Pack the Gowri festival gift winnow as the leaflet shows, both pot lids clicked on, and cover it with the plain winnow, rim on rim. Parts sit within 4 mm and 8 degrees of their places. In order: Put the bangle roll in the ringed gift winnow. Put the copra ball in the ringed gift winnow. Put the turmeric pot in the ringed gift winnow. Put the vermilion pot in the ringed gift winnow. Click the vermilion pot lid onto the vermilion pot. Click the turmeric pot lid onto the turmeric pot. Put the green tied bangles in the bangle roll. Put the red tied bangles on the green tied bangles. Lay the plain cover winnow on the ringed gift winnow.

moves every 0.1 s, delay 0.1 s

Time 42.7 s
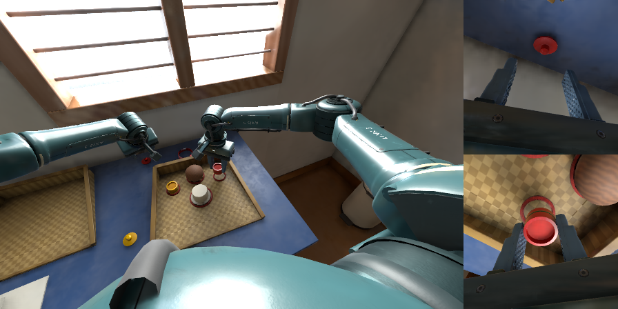C545 R489625353500600500406500535038e559555331 L414619367468586539423500437057e407544280

R502515499 L492523507
R500512499 L493520508
R499508499 L494515507
R500505500500501500514 L496509505500500500463
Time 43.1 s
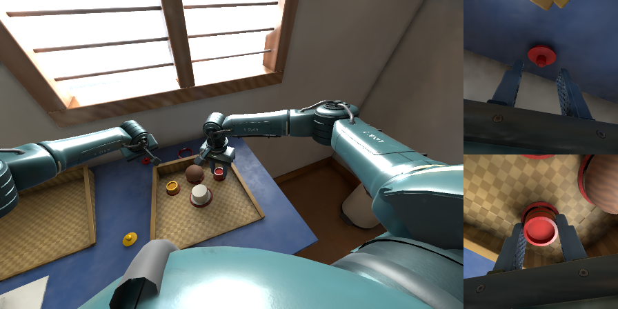C545 R490631352500600500406500535038e559557331 L411628370468587539423500437037e411551281

L499505503
R500502500500500500500
L500501500
R500500500
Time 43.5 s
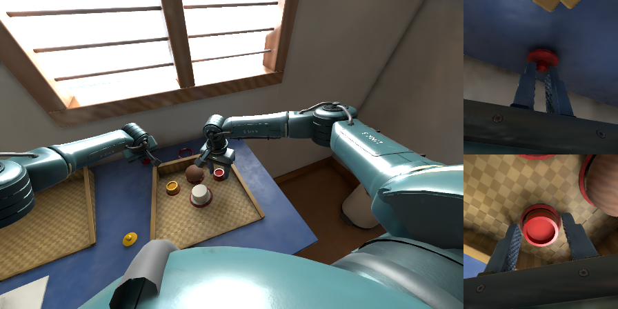C545 R490632352500600500406500535052e559558330 L410631371468587539423500437013e413554282

hold
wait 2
R500494500 L501493500
R501483500 L503480499
R506470499500498500500 L513468497500502500500
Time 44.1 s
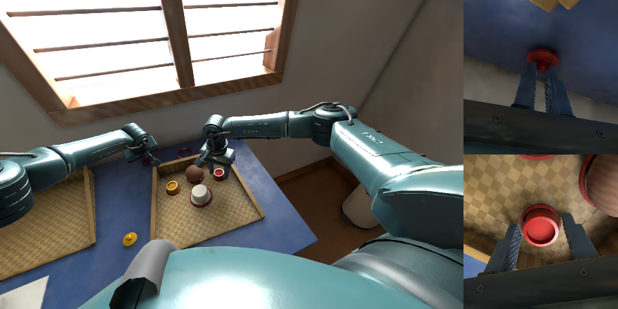C545 R490631352500600500406500535052e559558331 L410630371468587539423500437012e413553282

R513460496500495500500 L527463493500506500500
R524460494500492500500 L540466491500509500500
R534466492500490500500 L548475489499510501500
R542474490500490500500 L554485488499511500500
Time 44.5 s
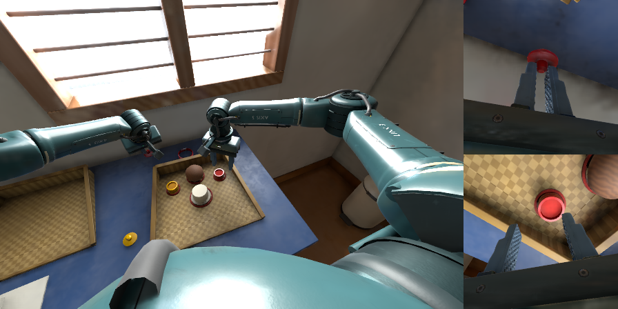C545 R495617351500600500404500529052e567551331 L420616369471586541418500443012e408543281

R545480488500489500500 L557492487500511500500
R547484488499489500500 L556496487500510500500
R547485488499489500500 L556498487500510500500
R548485488500490499500 L556500488500510500500
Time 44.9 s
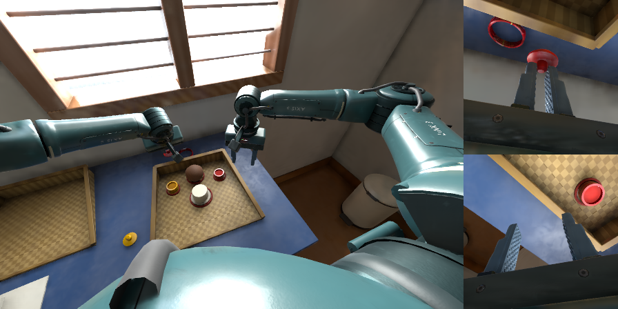C545 R514607346500600500401499514052e586545325 L443611364477586545410499456012e412539283

R548485488500490499500 L557502487500510500500e524497509
R547488488500490500500 L557504486499510500500
R547494488500490500500 L556505487500511500500
R536498491499493499500 L553512488500510499500
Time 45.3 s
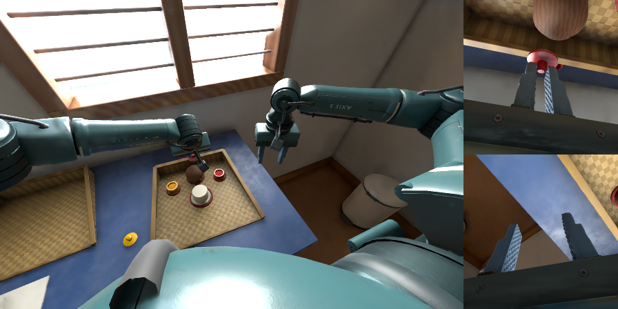C545 R534601341499600501400499498052e604542314 L468612358484586548405499470012e422538287

R517500496499497499500 L549521489500510499500
L535522492500507500500
R500500500 L516512496
L504502499500501500500
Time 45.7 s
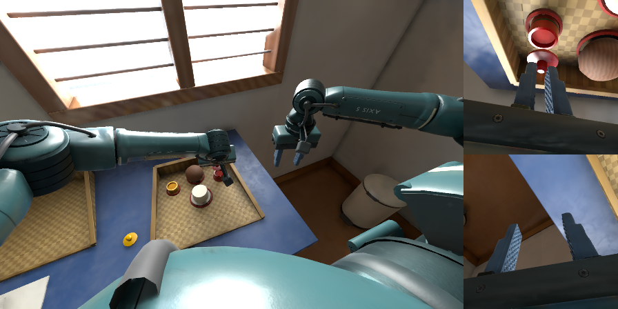C545 R543601338500600500400500492052e611541306 L488619354491586550401499483012e434543290

hold
hold
L498503498
L496507496
